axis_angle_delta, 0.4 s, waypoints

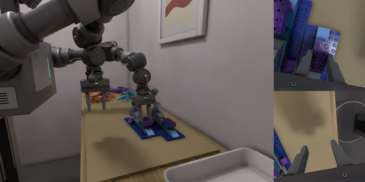R 348 -105 165, 0 0 -100, -99 -16 0, 50. L 572 -76 76, 3 -21 -98, -99 -16 0, 31. Base. Camera 362 -729 361, 24 95 -20, 97 -25 -1

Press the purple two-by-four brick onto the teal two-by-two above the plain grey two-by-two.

right position: 0.2 0.0 -0.1; rotation: -0.94 0.29 0.20 0.3
left rotation: 0.99 0.16 0.03 0.2; gripper: 5.0
base: 0.0 0.0 0.0
